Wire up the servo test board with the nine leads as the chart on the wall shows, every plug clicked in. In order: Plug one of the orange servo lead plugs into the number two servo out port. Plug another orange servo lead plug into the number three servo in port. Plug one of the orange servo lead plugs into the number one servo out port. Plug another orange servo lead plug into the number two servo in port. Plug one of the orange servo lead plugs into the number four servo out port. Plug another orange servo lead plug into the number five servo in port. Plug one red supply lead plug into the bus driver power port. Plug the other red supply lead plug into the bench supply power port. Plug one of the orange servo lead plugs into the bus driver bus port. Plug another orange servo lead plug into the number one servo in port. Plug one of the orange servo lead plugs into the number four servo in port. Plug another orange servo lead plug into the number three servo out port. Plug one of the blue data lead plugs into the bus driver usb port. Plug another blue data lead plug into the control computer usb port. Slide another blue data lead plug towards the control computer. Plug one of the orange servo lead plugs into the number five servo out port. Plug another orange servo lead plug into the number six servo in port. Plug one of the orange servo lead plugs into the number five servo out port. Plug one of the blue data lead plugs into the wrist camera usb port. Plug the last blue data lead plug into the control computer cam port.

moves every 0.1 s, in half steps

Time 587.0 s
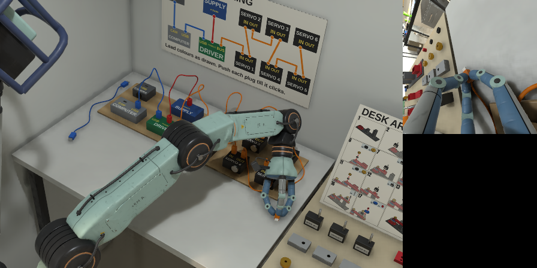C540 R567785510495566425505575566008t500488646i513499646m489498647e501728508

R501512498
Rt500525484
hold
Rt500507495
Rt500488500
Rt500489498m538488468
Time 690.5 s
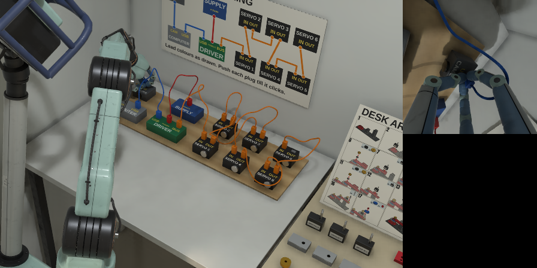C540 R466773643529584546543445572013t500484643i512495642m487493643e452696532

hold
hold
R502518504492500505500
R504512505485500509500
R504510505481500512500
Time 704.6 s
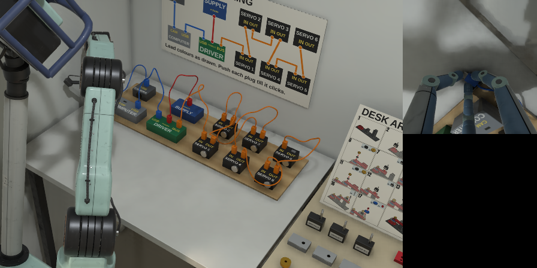C540 R429784609495599489542513590018t500477646i513504647m486504648e446698534

hold
hold
hold
hold
R499500495
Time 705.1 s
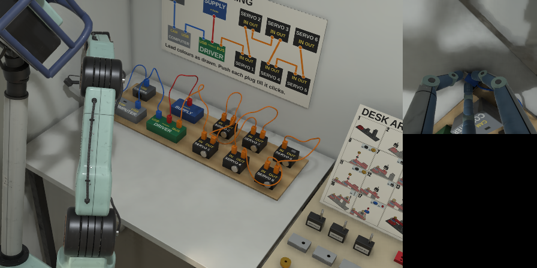C540 R429784609495599489542513590018t500477646i513504648m486504648e446698534

R494502487
R490502478500506500500
R488500469500512500500
R488500462500522500500
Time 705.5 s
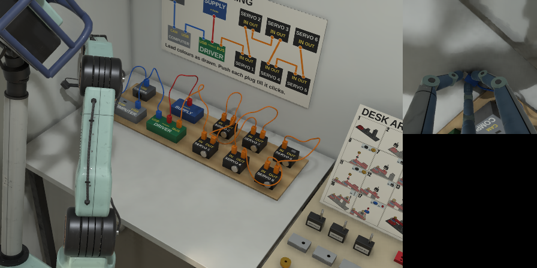C540 R427784604494599489548512587018t500477646i513504648m486504648e446695531

R489500456500530500500
R489500453500532500500
R489500453500530500500
R489500456500530500500
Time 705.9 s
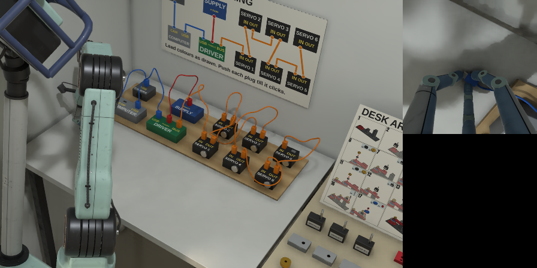C540 R424784594492599491567512573018t500477646i513504648m486504648e448689523

R491500464500528500500
R496500484498520499500
R501500498498512499500
R502500504
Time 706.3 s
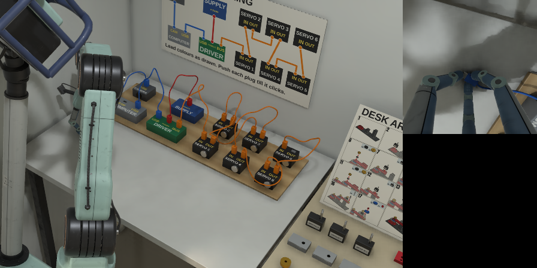C540 R423784591491599492576512564018t500477646i513504648m486504648e448686519

R502500501500502500500
hold
hold
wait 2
R501500503
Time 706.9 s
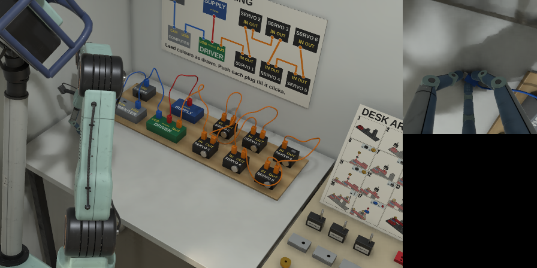C540 R423784591491599492576512563018t500477646i513504648m486504648e448686519

R506500509
R511502516
R514502523500498500500
R511500523500496500500
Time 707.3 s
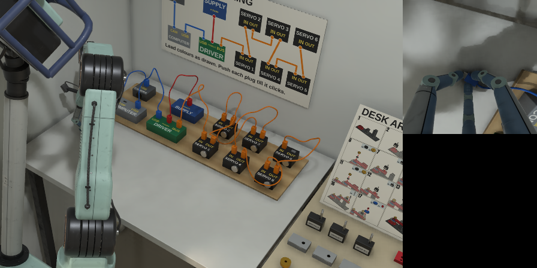C540 R425784594491599492576512564018t500477646i513504648m486504648e449688522

R508502514
hold
hold
R500500500
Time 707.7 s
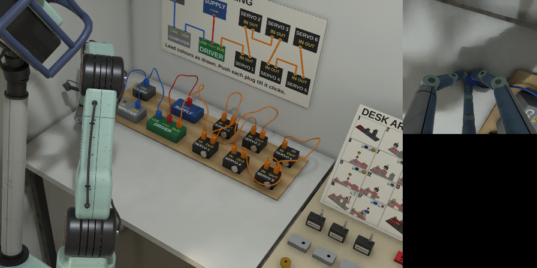C540 R426784596491599492575512565018t500477646i513504648m486504648e449689523

Ri491499496m509498496
Ri497500499m503500499
R500500500t500499500i501501500m499501500
Rt500496500i503502500m497502500
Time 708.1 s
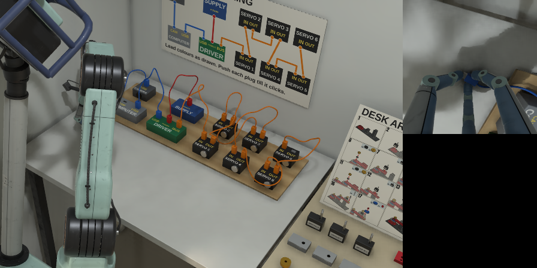C540 R426784596491599492575512565020t500477646i515504648m485504648e449689523

Rt500495500i504503500m496503500
Rt500499500
Rt500504500i503502500
Ri504505499m496504499
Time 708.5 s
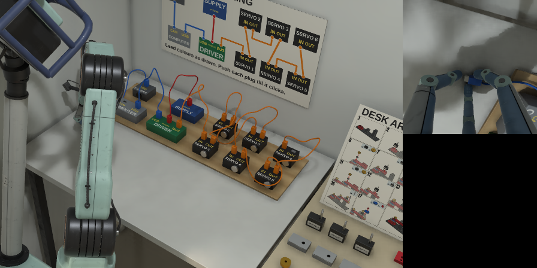C540 R426784596491599492575512565026t500476646i518507648m482507648e449689523

Ri503504499m498504499
Ri501504499m499504499
hold
R500498500
R500496500
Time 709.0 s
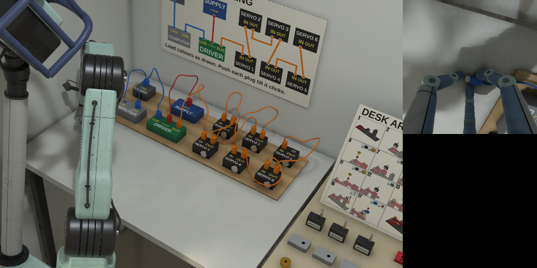C540 R426784596491599492575512565029t500478646i520511647m480511647e449689523

R500490500
R501484503499498502500
R505480508490496513500
R511480513480492521500
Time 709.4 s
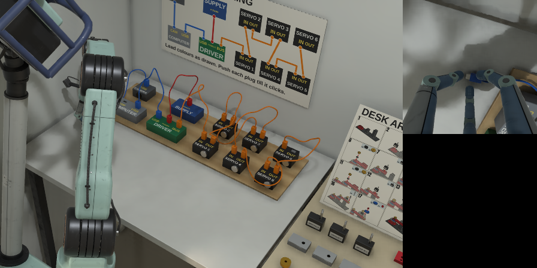C540 R427781596487599489574517565029t500478646i520511647m480511647e449689524

R510482518475490525500
R510482518475490525500
R511482516474488527500
R512484515475488525500
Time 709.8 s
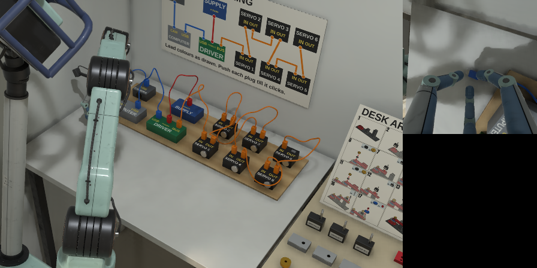C540 R429776599471591470563541566029t500478646i520511647m480511647e451698534

R506492509483494516500
R501498503
hold
R500500500
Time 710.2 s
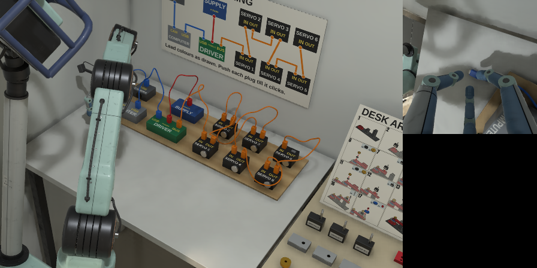C540 R429775600466587463558550564029t500478646i520511647m480511647e452703539

R502502501497500501500i499500500m501500500
R502508501491500506500t500504499i495497498m505497498
R502514501484500514500t500501500i499500500m501500500
R502518501480500518500
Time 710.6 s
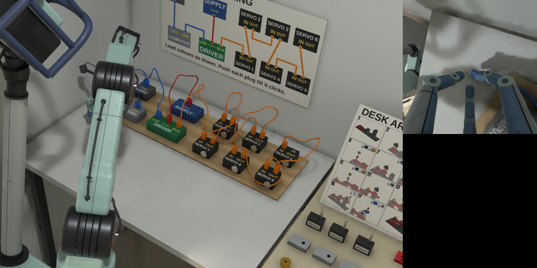C540 R429776600462582458555557561024t500480646i517510646m483510646e453707542

R500518500479500520500
R502520501479500520500
R502520501481500516500
R498520499487500511500
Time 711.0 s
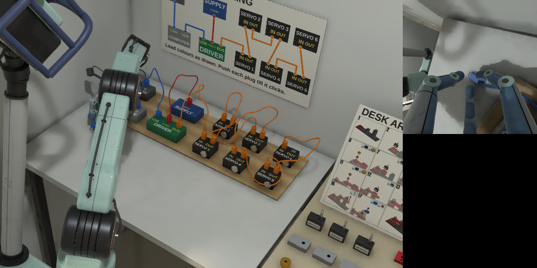C540 R429780600452569446546572551027t500479646i518511646m482511646e455718550

R498520496
R498518496
R498514499
R500510500
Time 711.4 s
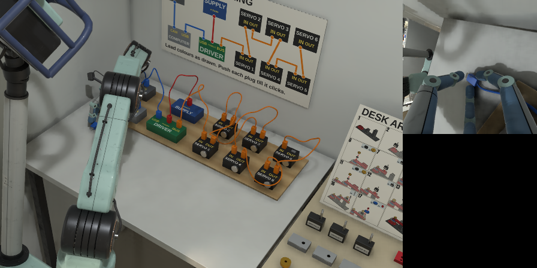C540 R429783599450567444545575549027t500479646i518511646m482511646e455720551

R500506500
hold
R500504500
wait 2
Rt500504500i496500501m504500501
R498504499m504499501
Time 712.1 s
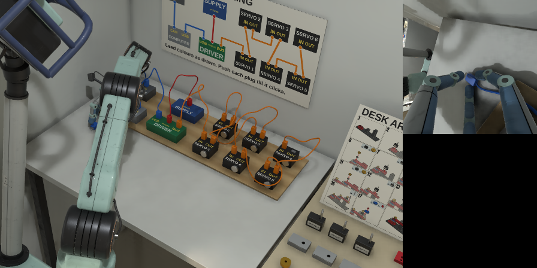C540 R429784600450567445545575550024t500480646i518509646m482509646e455720551

R498506499t500504500i496499500
R500508500t500504500i495499500m505499500
R500510500t500504500i499502500m501501500
R500510500t500504500m500503500
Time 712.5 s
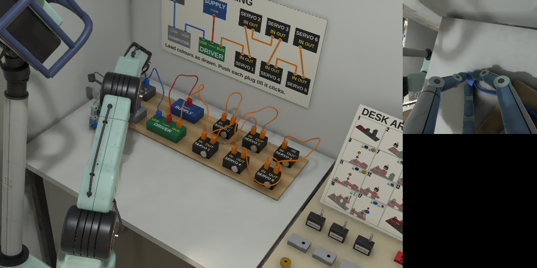C540 R429785600450567445545575550015t500485646i515505646m486505646e456721551

R498512499t500504500
R498514499t500504500
R498514499t500504500
R498516499t500505497i493502498m507502498
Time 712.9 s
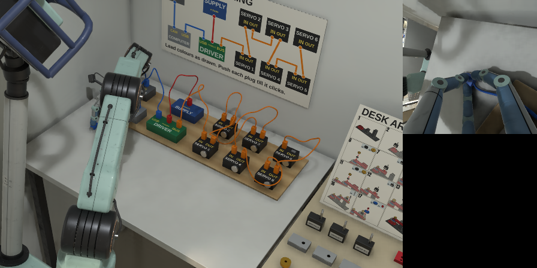C540 R429785600450567445545575550012t500488647i515503645m485503645e456721551

Rt500515491i480495490m520495490
Rt500518489i477493487m523493487
Rt500518489
Rt500518489i478493487m523493486
Rt500519489i477493486m524492486
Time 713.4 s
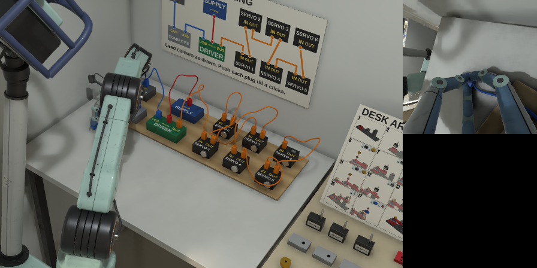C540 R429786600450566444544575549009t500489646i513501644m487501644e456721551

Rt500519488i476492485m524492484
Rt500503497m525492484
Rt500488500
Rt500489498
Rt500488499i476496486m525495485
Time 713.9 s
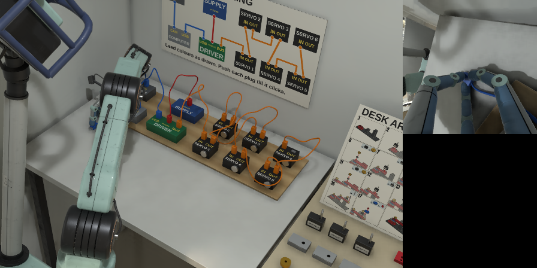C540 R429787600451568445545574550016t500479644i513497643m487497643e456721551

Rt500495500m524497486
Rt500503502
hold
hold
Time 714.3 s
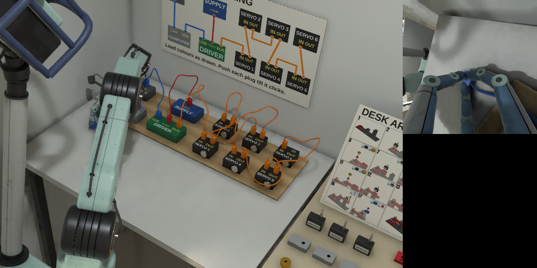C540 R429787600451568446546573550016t500480646i513497643m487497643e455721551

hold
hold
Rt500504499i492506499m508505499
Rt500514493i483501493m517500493
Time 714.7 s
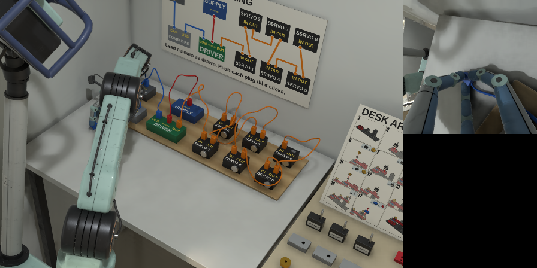C540 R429786600451568445545573550015t500482646i514498643m487498644e455721551

Rt500523487i472494482m528494482
Rt500522486i467491476m533491475
R498508499t500518489m534490474
Rt500516491i467490475
Rt500515492
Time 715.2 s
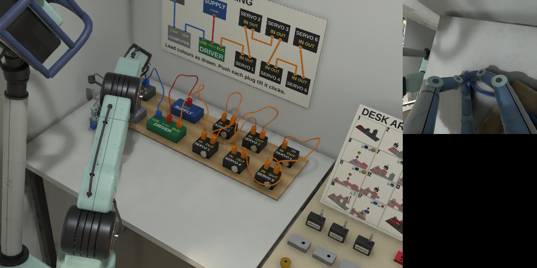C540 R429786600450567445545574550009t500488642i513498643m487498644e456721551

Ri467491475m534491473
hold
hold
Rt500514493i466491475m535491473
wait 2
Rt500491500i466492474m536491472
Rt500488499
Rt500489498m536492472
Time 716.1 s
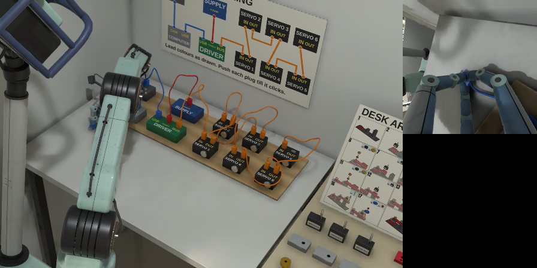C540 R429787600451568445545574550015t500480642i513496642m487495643e455721551

Rt500490498i466495475m535495473
Rt500501500m535497474
Rt500505502
hold
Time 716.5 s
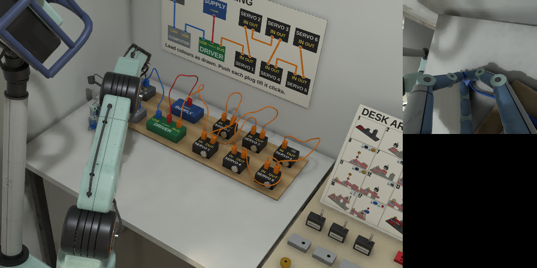C540 R429787600451568446546573551016t500479642i513495642m487494643e455720551

hold
hold
hold
R498494499
R498484499
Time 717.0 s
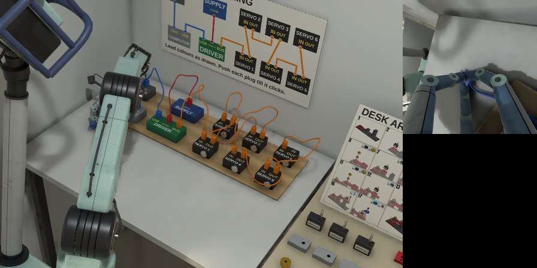C540 R429786600451568445546573550015t500481643i513495642m487495643e455720551

R498474499
R500468500499500502500
R500464500
R500464500
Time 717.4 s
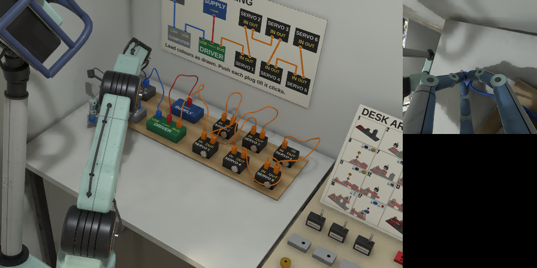C540 R429780600450567445545574550015t500481643i513495642m487495643e455719550

R500478500
hold
hold
hold
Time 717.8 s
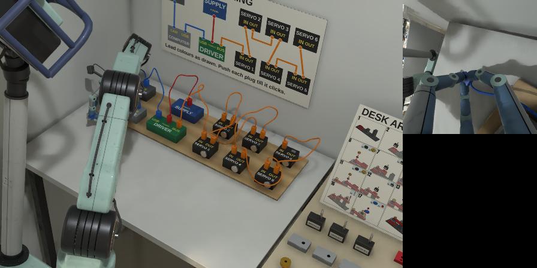C540 R429777600450567445545574550015t500481643i513495642m487495643e455718550

R502486501510500492500
R504474505519498484500
R504468505523498481500
R506474506521498480500
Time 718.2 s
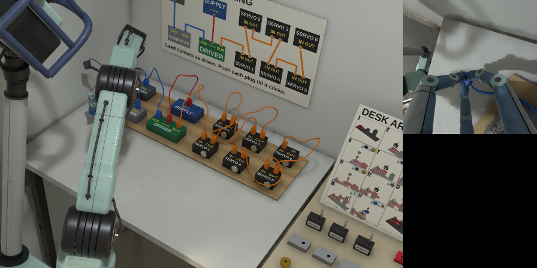C540 R430772601459578454552562559015t500481643i513495642m487495643e454711545

R506474506524498480500
R506476506524498480500
R506480509523498481500
R508484510525498482500t500505499
